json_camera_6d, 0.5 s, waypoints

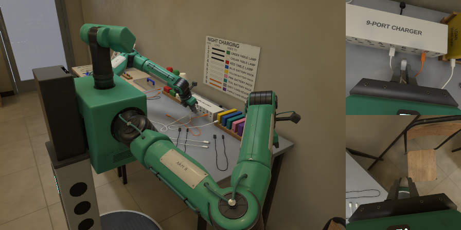R 320 143 845, 25 87 43, -2 45 -89, 25. L 132 -27 1536, 41 65 64, 54 38 -75, 15. Base. Camera 723, 1 -89 -45
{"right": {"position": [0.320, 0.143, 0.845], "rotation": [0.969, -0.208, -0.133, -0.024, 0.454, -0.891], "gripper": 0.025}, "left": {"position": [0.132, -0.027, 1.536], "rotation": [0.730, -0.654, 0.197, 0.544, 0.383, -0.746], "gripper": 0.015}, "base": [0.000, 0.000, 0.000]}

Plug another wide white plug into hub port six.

{"right": {"position": [0.321, 0.143, 0.845], "rotation": [0.969, -0.209, -0.133, -0.024, 0.453, -0.891], "gripper": 0.025}, "left": {"position": [0.137, -0.026, 1.545], "rotation": [0.730, -0.654, 0.197, 0.545, 0.384, -0.745], "gripper": 0.000}, "base": [0.000, 0.000, 0.000]}
